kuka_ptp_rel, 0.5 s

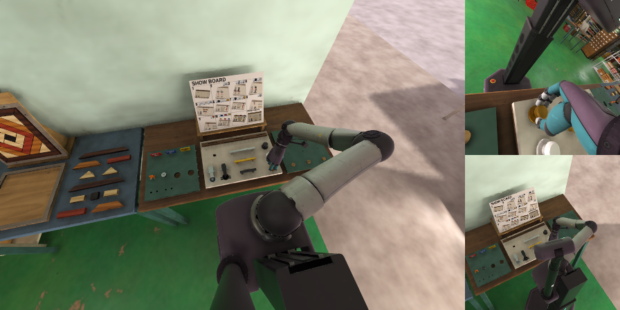R joints 70 83 54 93 129 -77 46, 352 -176 928, -1 0 -100, -75 66 0, 22, tips 10 26 124, 25 61 125, 5 66 125, -10 43 56, -22 42 51. Torso joints 882. Base. Head -12 60. Camera 8 137 1751, 49 -10 -87, -20 -98 0

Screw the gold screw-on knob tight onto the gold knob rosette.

PTP_REL {A1 -10.58, A2 -2.43, A3 -2.69, A4 4.40, A5 -15.78, A6 -7.52, A7 -23.83}
GRIP(37.2)
SET_thumb({thumb_x -11.3, thumb_y -29.5, thumb_z 6.3})
SET_index({index_x 2.0, index_y 16.1, index_z 2.3})
SET_middle({middle_x 0.4, middle_y 18.1, middle_z 4.2})
SET_ring({ring_x 0.2, ring_y 0.1, ring_z 2.1})
SET_little({little_x -0.4, little_y -1.0, little_z 1.1})
